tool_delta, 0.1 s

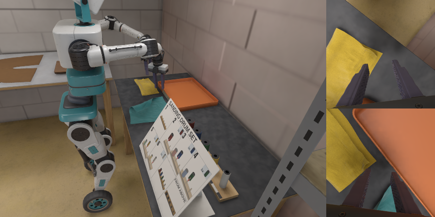R 4 648 1256, 10 99 3, 89 -7 -45, 43. L -82 647 1505, 10 99 3, 44 -7 90, 50. Base. Camera 714, 3 55 83, 100 -5 0

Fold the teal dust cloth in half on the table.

R470529500502499501507 L466467500502502502499 B500500500
